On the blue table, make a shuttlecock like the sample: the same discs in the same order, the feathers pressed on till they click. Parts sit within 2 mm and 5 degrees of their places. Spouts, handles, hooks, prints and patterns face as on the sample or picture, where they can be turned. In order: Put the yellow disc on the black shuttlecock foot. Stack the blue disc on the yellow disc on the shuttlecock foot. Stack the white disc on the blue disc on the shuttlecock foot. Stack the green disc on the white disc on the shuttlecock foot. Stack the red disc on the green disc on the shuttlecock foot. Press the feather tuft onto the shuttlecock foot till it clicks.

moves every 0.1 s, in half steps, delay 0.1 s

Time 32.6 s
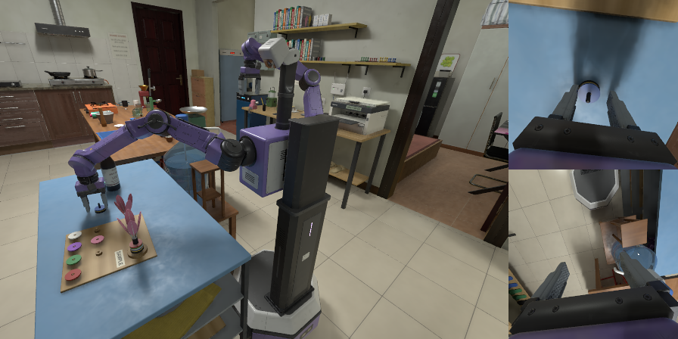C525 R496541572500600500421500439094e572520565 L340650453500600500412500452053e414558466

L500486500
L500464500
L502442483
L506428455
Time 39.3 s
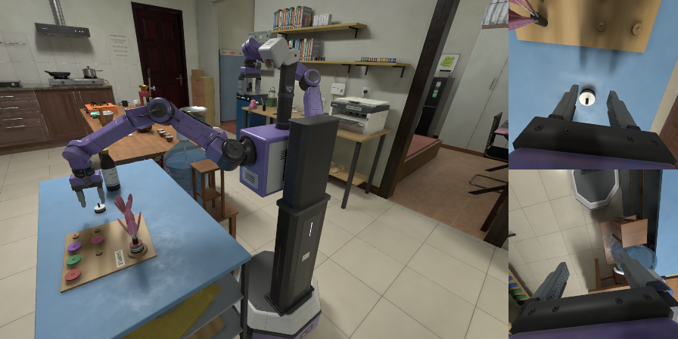C525 R496541572500600500421500439094e572520565 L346637441499600500412500452053e419546461

L545504363
L548504362
L546504361
L546504361
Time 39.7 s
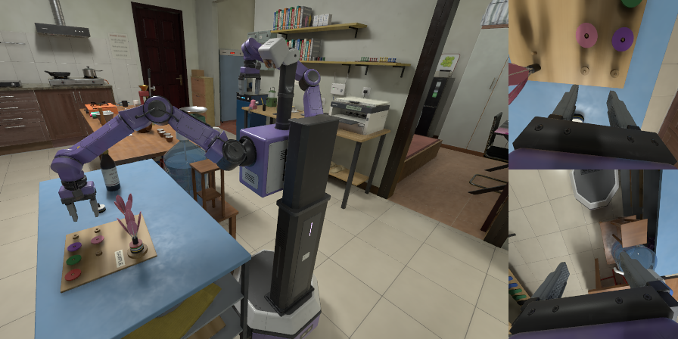C525 R496541572500600500421500439094e572520565 L352637420500600501412500452053e420543452

L545506363498500499500e501508435
L545508367e500514436
L543512375e499520438
L536524396e498526444
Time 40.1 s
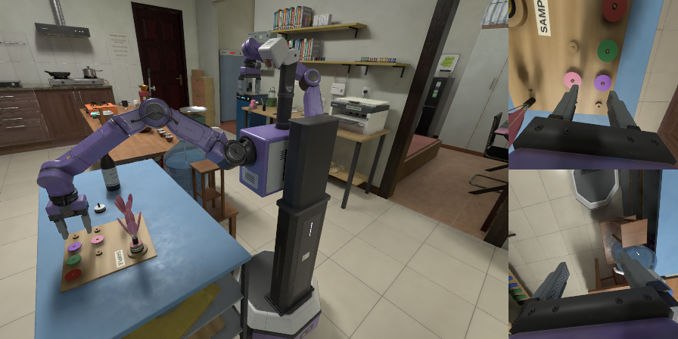C525 R496541572500600500421500439094e572520565 L359638398500600500412500452053e420544441

L526540423
L515550451
L509552475
L503542490
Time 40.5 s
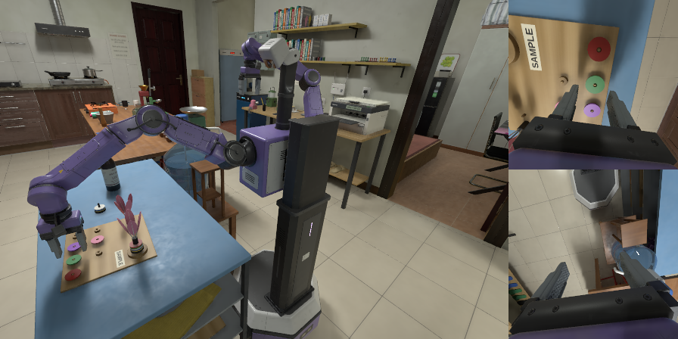C525 R496541572500600500421500439094e572520565 L364643384500600500412500452053e420548433

hold
hold
hold
hold
